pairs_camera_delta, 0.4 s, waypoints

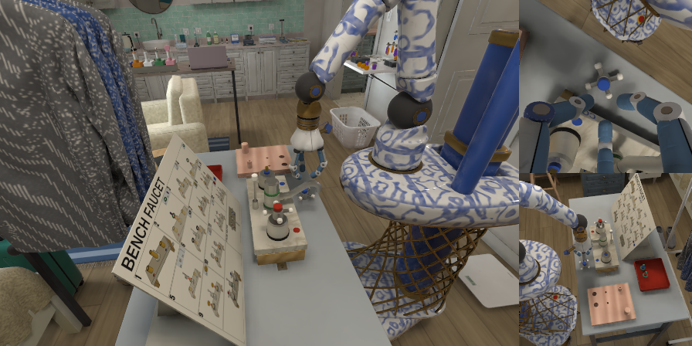R 137 -2 772, 5 83 55, 15 54 -83, 31, tips 0 -24 146, 21 12 146, -20 11 146. Base. Camera 536, -4 -83 -56

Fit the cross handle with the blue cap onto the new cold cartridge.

position x=+5 y=+44 z=+38 rotation rx=+0.3 ry=-5.6 rz=-3.9 grip=+1 thumb thumb_x=+0 thumb_y=+0 thumb_z=+0 index index_x=+1 index_y=+1 index_z=+0 middle middle_x=+0 middle_y=+0 middle_z=+0 | base forward=+0 left=+0 turn_left=+0.0
